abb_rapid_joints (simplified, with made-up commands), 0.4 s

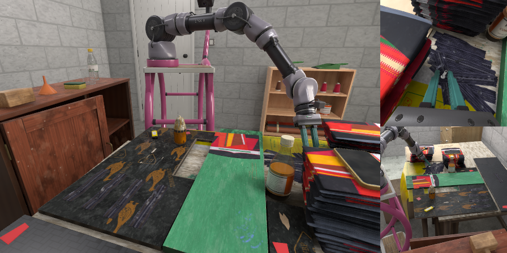R joints -55 82 -6 57 139 -33 110, 797 481 44, 56 1 -83, -6 -100 -6, 20. Camera 1418 34 381, -94 2 -35, 2 100 0
MoveAbsJ [-55.2,82.2,-5.8,56.6,139.3,-33.3,110.0], v10, fine, tool0;
g_MoveTo 20.0;

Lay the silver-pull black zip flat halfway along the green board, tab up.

MoveAbsJ [-55.1,85.2,-5.8,53.7,138.9,-33.4,110.1], v60, fine, tool0;
